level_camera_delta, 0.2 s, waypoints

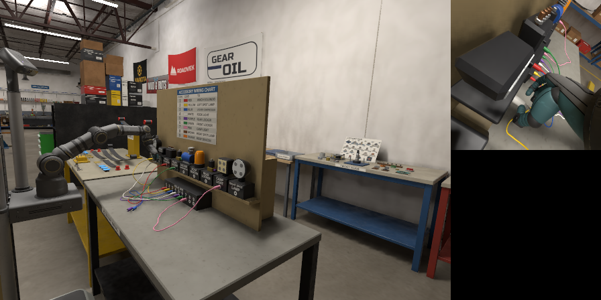R -458 328 1579, 6 94 32, 58 23 -78, 14, tips 14 21 90, 14 58 91, 6 36 62. Base. Camera 1383, 1 15 99, 100 -4 0

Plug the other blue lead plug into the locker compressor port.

R466483471500500500501t500500500i500500500m500500500 B500500500
